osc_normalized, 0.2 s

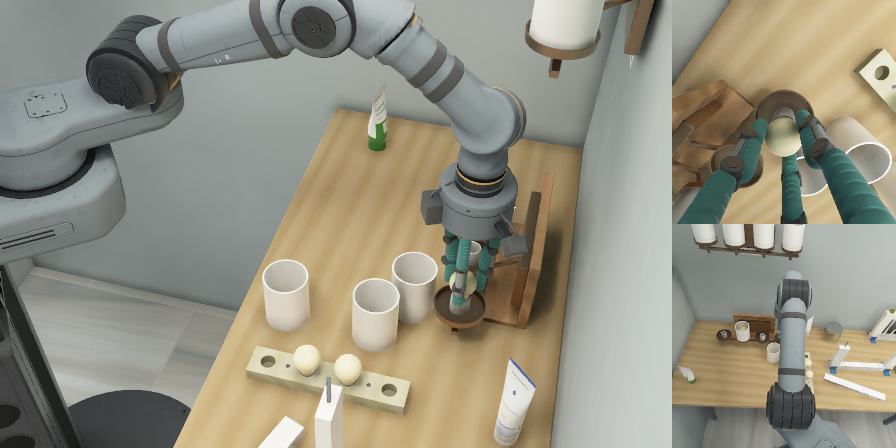R 583 -276 121, 0 0 -100, -68 -74 0, 37. Camera 120 -940 1010, 26 67 -70, 93 -37 0

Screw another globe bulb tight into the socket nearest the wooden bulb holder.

[-0.002, -0.005, -0.001, 0.007, -0.002, -0.006, 0.18]
